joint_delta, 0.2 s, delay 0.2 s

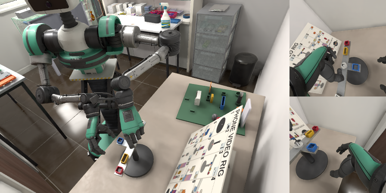R joints 46 -2 -68 90 -4 -77 106, 486 197 82, 21 54 -82, 93 -36 0, 72, tips 15 3 124, 24 90 126, 6 91 125, -10 40 66, -21 39 60. L joints 86 74 -83 114 55 -70 64, 522 328 174, 0 -1 -100, -95 -32 0, 25, tips 17 -20 106, 16 -75 107, 6 -44 74, -10 -40 66, -21 -39 60. Torso joints 269. Base. Camera 869 475 721, -72 -14 -68, -7 99 -12

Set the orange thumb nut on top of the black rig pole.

R500500500500500500500501t500500500i500500500m500500500r500500500l501500499 L500500500500500500500560t499529517i506471517m499452550r500500499l501500499 B500500500
